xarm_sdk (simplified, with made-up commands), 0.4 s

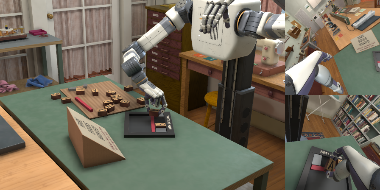R 444 -3 64, 0 0 -100, -58 82 0, 40, tips 15 19 125, 23 74 125, 6 74 125, -10 41 59, -21 40 54. L 478 346 500, 0 0 -100, -100 0 0, 96, tips 15 12 123, 21 -106 124, 4 -106 125, -13 -107 122, -28 -104 102. Base. Camera 1408 1172 744, -56 -74 -37, -80 60 1
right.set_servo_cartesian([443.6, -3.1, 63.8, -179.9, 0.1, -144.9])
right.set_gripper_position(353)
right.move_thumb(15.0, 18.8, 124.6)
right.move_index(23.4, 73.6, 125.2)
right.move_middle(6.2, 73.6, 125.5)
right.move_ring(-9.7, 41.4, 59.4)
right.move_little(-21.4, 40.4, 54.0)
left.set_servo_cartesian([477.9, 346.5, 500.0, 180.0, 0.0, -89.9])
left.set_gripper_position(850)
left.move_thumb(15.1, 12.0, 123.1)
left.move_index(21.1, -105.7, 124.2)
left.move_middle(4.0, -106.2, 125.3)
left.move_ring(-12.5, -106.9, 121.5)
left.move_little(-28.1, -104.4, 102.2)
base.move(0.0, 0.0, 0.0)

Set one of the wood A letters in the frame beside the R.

right.set_servo_cartesian([450.8, 42.3, 62.7, -179.8, 0.1, -126.9])
right.set_gripper_position(221)
right.move_thumb(15.3, 25.8, 123.8)
right.move_index(23.1, 70.2, 124.6)
right.move_middle(5.8, 70.0, 124.8)
right.move_ring(-9.9, 40.9, 59.9)
right.move_little(-21.0, 40.4, 53.9)
left.set_servo_cartesian([477.6, 346.5, 500.0, 180.0, 0.0, -89.9])
base.move(0.0, -0.2, 0.0)
